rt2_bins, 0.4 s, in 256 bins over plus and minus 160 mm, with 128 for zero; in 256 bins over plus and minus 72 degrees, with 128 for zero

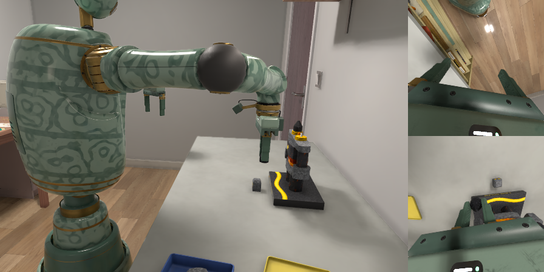R 446 -408 151, 0 0 -100, 59 81 0, 25. L 382 219 183, 0 0 -100, -15 99 0, 110. Base. Camera -146 -972 422, 54 80 -26, 83 -55 2

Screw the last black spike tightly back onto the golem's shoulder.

0 176 111 184 128 128 125 211 128 128 128 128 128 128 0 128 128 128
